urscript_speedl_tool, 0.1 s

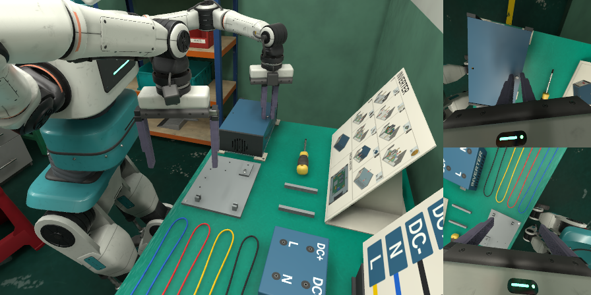R -94 391 517, 0 100 0, -100 0 3, 128. L 144 485 888, 0 100 -1, 100 0 1, 18. Base. Camera 579, -1 57 82, 100 3 0

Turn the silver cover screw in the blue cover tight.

speedl(in_tool([0.000, 0.000, 0.000, 0.00, 0.00, 0.00]), a=5) # right
rq_move(0) # right
speedl(in_tool([0.000, 0.000, 0.000, -0.01, 0.04, -0.81]), a=5) # left
rq_move(255) # left
set_base([0.000, 0.000, 0.00])
